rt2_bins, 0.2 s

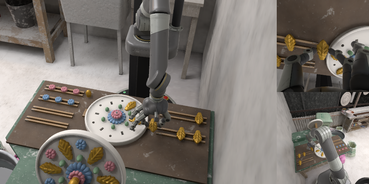R 582 113 863, 0 0 -100, 10 -99 0, 37, tips 0 -32 176, 30 97 175, 0 28 178, -30 105 171. Camera 1484 138 1959, -70 -8 -70, -16 99 4

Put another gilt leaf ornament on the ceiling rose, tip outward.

0 140 82 128 128 128 159 217 128 128 128 128 126 129 128 128 128 128 124 130
